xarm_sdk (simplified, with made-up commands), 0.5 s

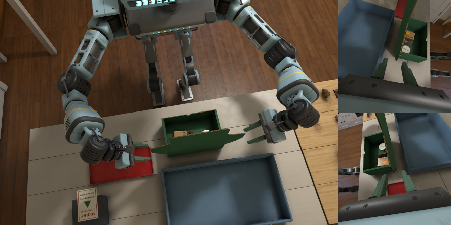R 665 -185 172, 1 68 -73, 100 -1 0, 39. L 669 207 174, 1 -65 -76, -100 -1 0, 38. Base. Camera 888 -96 1104, -36 2 -93, 17 99 -4
right.set_servo_cartesian([664.6, -184.7, 172.5, 179.9, -43.2, 89.8])
right.set_gripper_position(298)
left.set_servo_cartesian([669.4, 207.0, 174.1, -180.0, -40.3, -89.2])
left.set_gripper_position(296)
base.move(0.0, 0.0, 0.0)

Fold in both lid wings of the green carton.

right.set_servo_cartesian([660.8, -148.6, 154.4, 179.8, -40.3, 89.7])
right.set_gripper_position(195)
left.set_servo_cartesian([663.2, 171.3, 153.1, -180.1, -31.6, -90.6])
left.set_gripper_position(202)
base.move(0.1, 0.0, 0.0)
